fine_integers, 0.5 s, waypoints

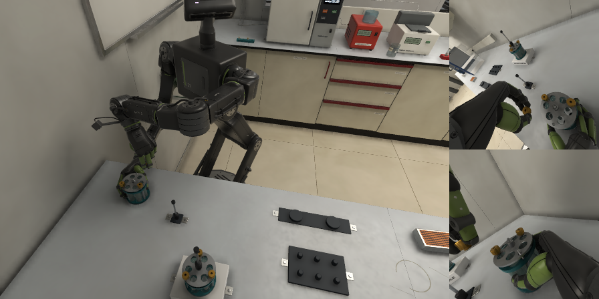R 515 86 37, 30 88 -36, 95 -28 13, 72, tips 15 10 125, 21 103 125, 4 91 126, -13 93 122, -27 93 108. L 460 100 153, -1 0 -100, -14 -99 0, 10, tips 15 -35 124, 23 -59 125, 7 -60 125, -10 -42 56, -22 -42 51. Base. Camera 726 740 824, -54 -49 -69, -68 73 1
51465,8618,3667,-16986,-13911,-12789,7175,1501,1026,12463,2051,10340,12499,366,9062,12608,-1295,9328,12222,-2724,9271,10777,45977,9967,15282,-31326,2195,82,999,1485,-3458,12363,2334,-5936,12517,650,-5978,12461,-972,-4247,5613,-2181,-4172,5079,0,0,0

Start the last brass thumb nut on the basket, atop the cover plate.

51461,8522,3663,-17012,-13980,-12791,5685,1483,3527,12168,2220,9179,12833,304,8116,12445,-1277,9123,12246,-2715,9278,10773,48536,5911,12460,-31414,-1519,-33,0,1619,-4644,11998,2195,-5224,12288,640,-5448,12236,-987,-4193,5642,-2148,-4174,5075,-11,12,-3
